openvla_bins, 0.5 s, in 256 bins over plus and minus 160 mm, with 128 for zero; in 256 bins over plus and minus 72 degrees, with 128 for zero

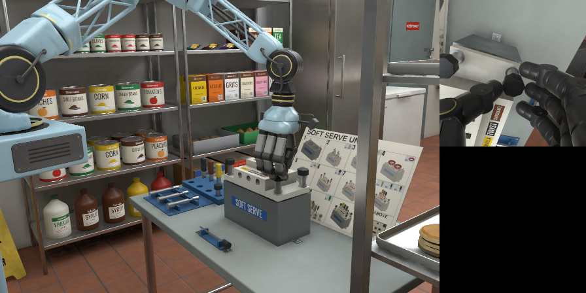R 161 63 1054, -3 98 22, -65 15 -74, 29, tips 0 -26 176, 30 16 176, 0 26 179, -30 16 176. Base. Camera 527, -3 -97 -23

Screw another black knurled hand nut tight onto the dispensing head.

128 126 128 125 38 106 59 128 124 127 128 136 129 128 129 127 128 136 129 128 128 128
